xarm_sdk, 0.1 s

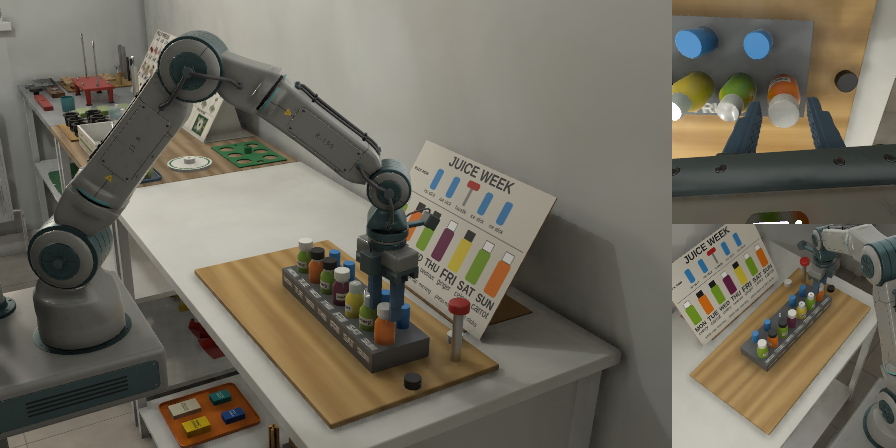R 514 -276 956, 0 -1 -100, 10 -99 1, 44. Base. Camera -107 -1207 1576, 45 80 -38, 87 -49 1
arm.set_servo_cartesian([513.9, -276.0, 956.4, 179.6, -0.2, 5.9])
arm.set_gripper_position(340)
base.move(0.0, 0.0, 0.0)

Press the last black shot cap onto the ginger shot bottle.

arm.set_servo_cartesian([514.3, -281.2, 976.2, 179.6, -0.2, 5.6])
